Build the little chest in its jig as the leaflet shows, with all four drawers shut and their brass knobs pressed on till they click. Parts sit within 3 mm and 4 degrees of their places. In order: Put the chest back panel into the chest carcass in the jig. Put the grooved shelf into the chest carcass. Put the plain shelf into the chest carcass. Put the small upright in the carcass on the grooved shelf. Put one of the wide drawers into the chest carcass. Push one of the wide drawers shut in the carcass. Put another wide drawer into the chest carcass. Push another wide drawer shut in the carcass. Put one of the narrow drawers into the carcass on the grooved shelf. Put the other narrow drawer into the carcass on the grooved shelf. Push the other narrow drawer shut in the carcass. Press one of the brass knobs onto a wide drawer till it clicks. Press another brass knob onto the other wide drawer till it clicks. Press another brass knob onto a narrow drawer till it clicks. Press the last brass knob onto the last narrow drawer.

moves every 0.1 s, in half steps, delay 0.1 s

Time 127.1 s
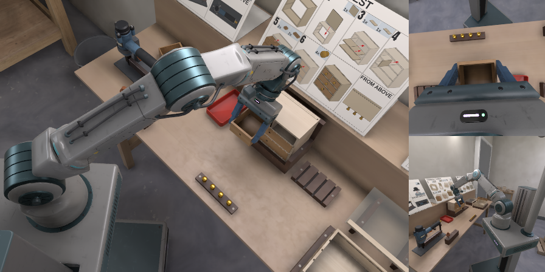C559 R539716384465587465430502572079e499624356

R503498504
R505498507
R505500507500500502500
R507500507
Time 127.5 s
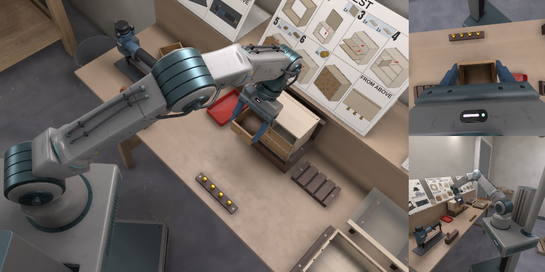C559 R540715384465587466431501572079e499625356

R507500507
R505500507
R503498506
hold
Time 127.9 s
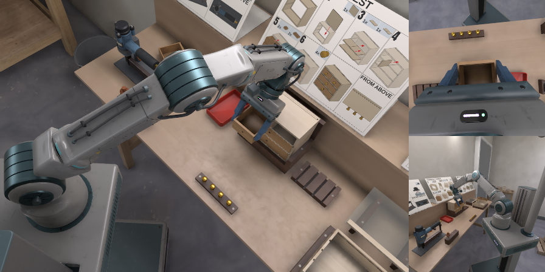C559 R541716386464587465431500572079e500627357

hold
hold
R511498509
R522496519504500500500
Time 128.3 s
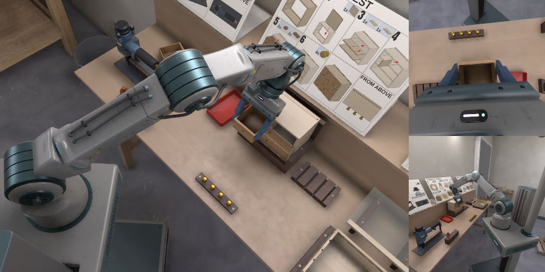C559 R542715387464587465431501572079e500628358

R529494528504502500500
R531494528504502500500
R527494527
R523494523504500498500
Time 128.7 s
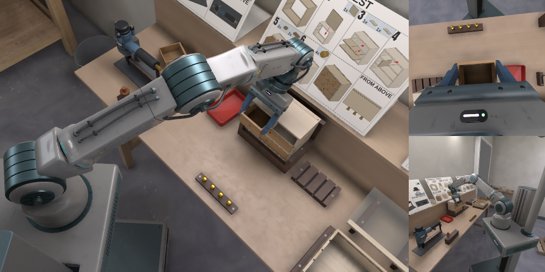C559 R548715392463587467432499573079e503635362

R514496514
R505496507
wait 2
R500500500500500500500
hold
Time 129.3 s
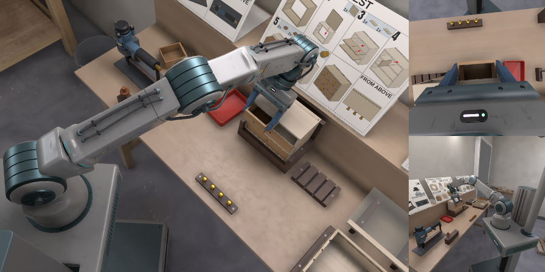C559 R550714393463587468432498573079e503637363

hold
hold
R500498500500500500510
R500498500500500500509
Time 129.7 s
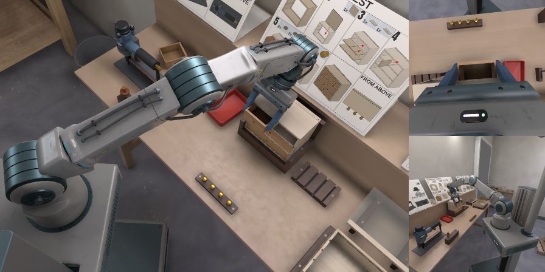C559 R550714393464587468432499573081e503638364

hold
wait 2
R498486500
R498468502502500500500
R500462502
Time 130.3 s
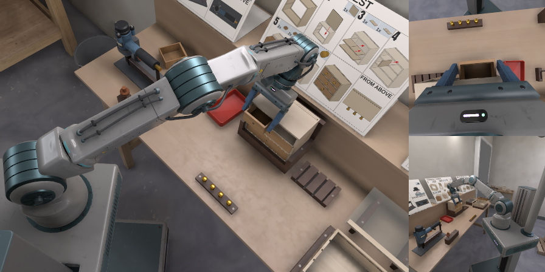C559 R550714394463587468432498573088e503637364

R500474500
R500488500500500498500
R496494498502500496500
R489498491514500486500
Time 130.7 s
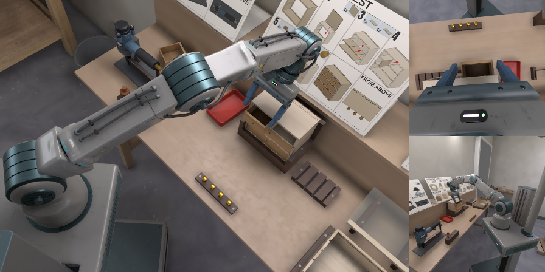C559 R550708394464588469432498573088e501633363

R480500481525500473500
R475504475537500460500
R473512475546502451500
R478514481539502458500
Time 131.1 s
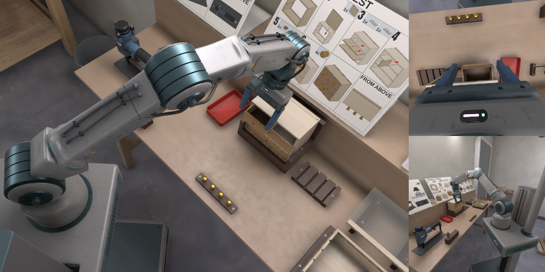C559 R547709391480596482431499572088e495617352

R487510490525500473487
R496506500514500486500
R500504500507500493470
R498502498504500497500
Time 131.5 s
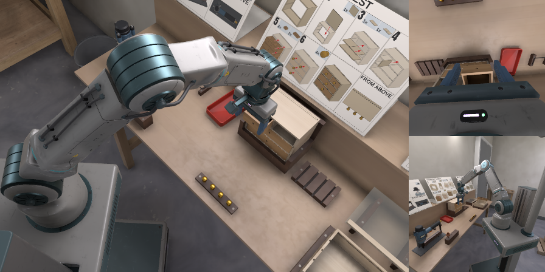C559 R543711388502600502431499573075e485604342

R498500500504500497469
R498504500505500495500
R498504500507500491484
R500512500519500480500
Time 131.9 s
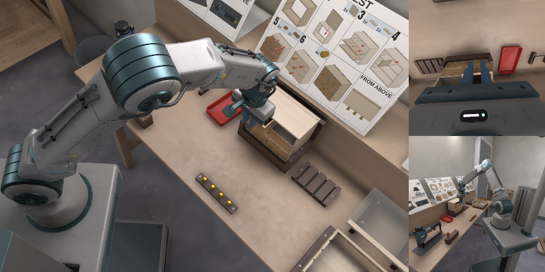C559 R543711388505600506431499573015e484602341

R502518500532500466500
R502520500539500458500
R503516504537500460500
R507512507528500471500
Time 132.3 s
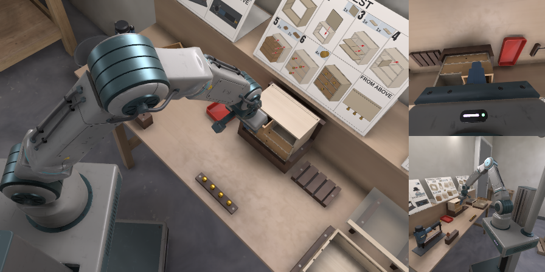C559 R543715388528592527431500572000e479598335

R507506505516500482500
R505502505509500491500
R507500509
R514500514
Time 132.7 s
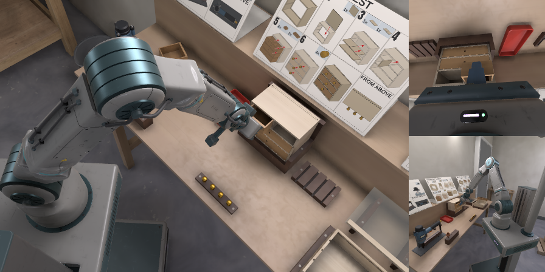C559 R545716390538585537431500572000e479598334

R523500523
R529500528
R531500530
R525500525
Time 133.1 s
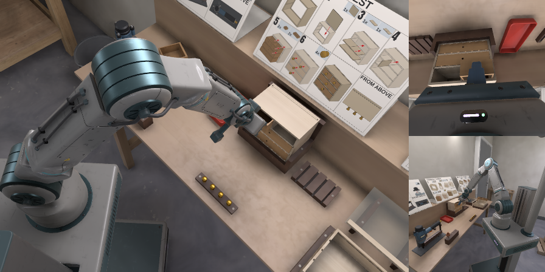C559 R549716394538585536431500572000e482601336

R520500520
R511500511
hold
hold
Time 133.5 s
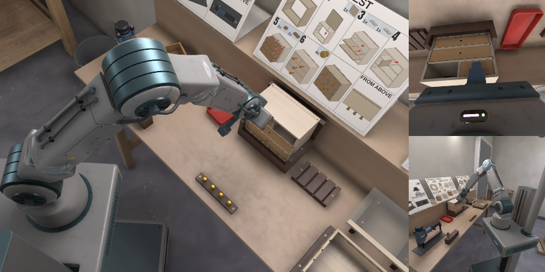C559 R553716397538585536431500572000e484602338

R489492489
R478486479
R480486481
R491494493
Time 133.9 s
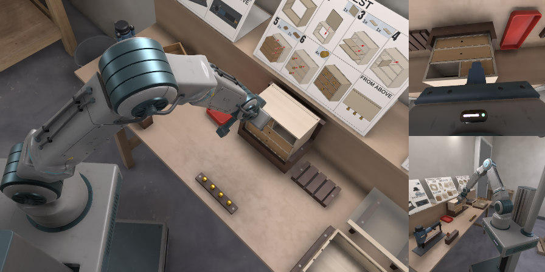C559 R550714395538585536431500572000e481600336

hold
hold
hold
hold
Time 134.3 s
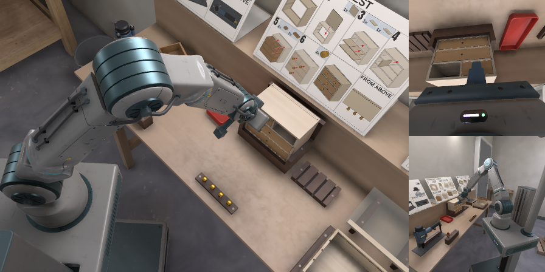C559 R550714395538585537431500572000e481600336

R492494497494488497500
R482486498488474497500
R461474505479456491500
R446466518471444486500
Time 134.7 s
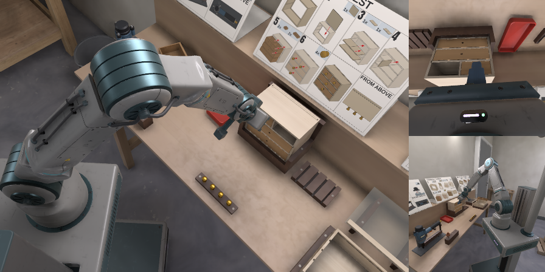C559 R547713394535586536423505564000e480598333

R433466538464434480500
R429472552460430477500e459474537
R430480566458426477500
R431488574462424479500
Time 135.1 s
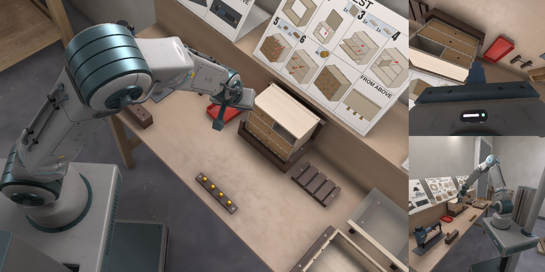C559 R536707401532589531407525525000e473594337

R431496588466422482500
R432504597468422484500
R438510599469424486500
R444516596473430487521
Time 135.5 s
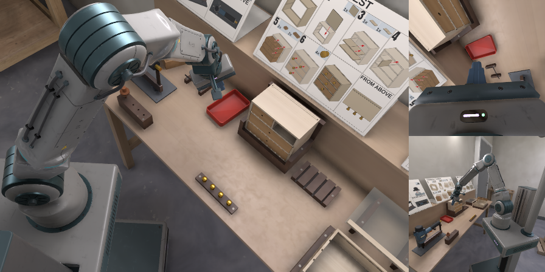C559 R521706420529593524416537460000e473595349

R456516583479442489500e529532546
R463518570485454492526e525532541
R468520567487458492500e523534545
R463526576485454490500e520538555
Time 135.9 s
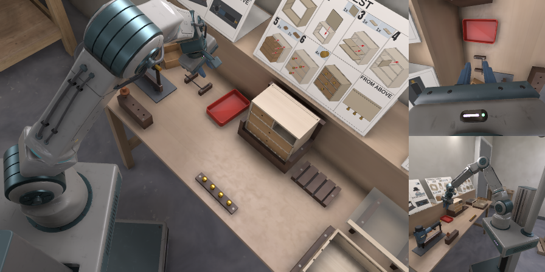C559 R512709437526594521442533426026e478602358

R459534592483446488500
R455544603481442488500
R457552608481440488500
R457558606481442488500
